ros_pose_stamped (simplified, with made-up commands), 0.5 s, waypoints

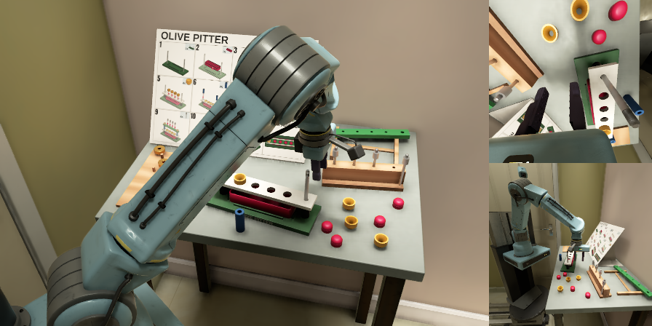R 587 32 96, 4 -10 -99, -92 -40 0, 35. Base. Camera -27 -457 736, 50 60 -62, 75 -66 -3
pose: {position: {x: 0.5866, y: 0.0324, z: 0.0959}, orientation: {x: 0.835, y: -0.547, z: 0.045, w: 0.029}}
gripper: {position: 0.0351}
base: {forward: 0.0000, left: 0.0000, turn_left: 0.000}

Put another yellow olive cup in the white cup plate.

pose: {position: {x: 0.6207, y: -0.0305, z: 0.0472}, orientation: {x: 0.829, y: -0.543, z: 0.111, w: 0.071}}
gripper: {position: 0.0381}
base: {forward: -0.0001, left: -0.0001, turn_left: 0.000}
